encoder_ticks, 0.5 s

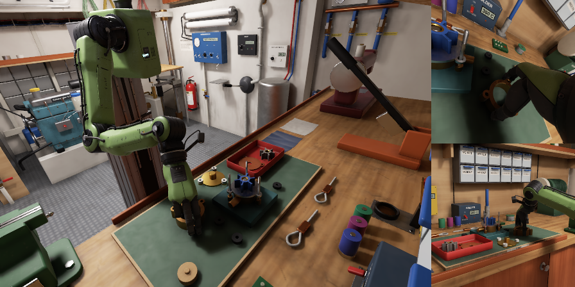R joints 12 27 98 -85 47, 517 -390 930, -2 -1 -100, 68 -73 0, 85, tips 15 0 124, 24 102 125, 6 99 125, -10 40 66. Torso joints 802. Camera 772 -700 1347, -41 77 -48, 90 44 -6
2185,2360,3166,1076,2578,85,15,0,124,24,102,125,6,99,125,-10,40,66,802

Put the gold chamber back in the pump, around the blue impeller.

2186,2360,3165,1076,2577,60,16,36,122,23,84,127,7,79,124,-10,40,60,802
